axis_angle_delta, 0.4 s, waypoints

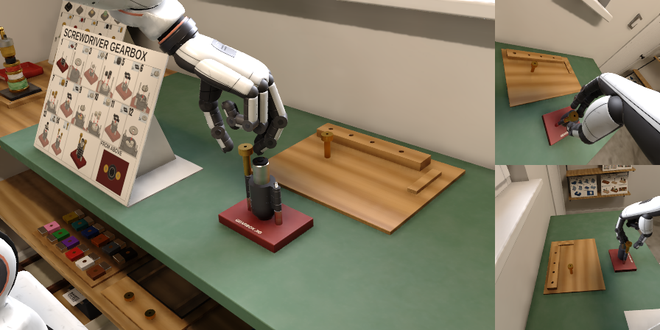R 525 -18 157, -2 -1 -100, 65 -76 -1, 33, tips 21 39 176, 34 94 178, 9 94 178, -14 57 94, -30 56 84. Base. Camera -20 -633 566, 58 65 -49, 71 -70 -8

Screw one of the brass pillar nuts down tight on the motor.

position: -0.1 -0.1 0.1; rotation: 0.02 -0.04 1.00 28.3; thumb: 0.0 0.0 0.0; middle: 0.0 0.0 0.0; ring: 0.0 0.0 0.0; little: 0.0 0.0 0.0
base: 0.0 0.0 0.0
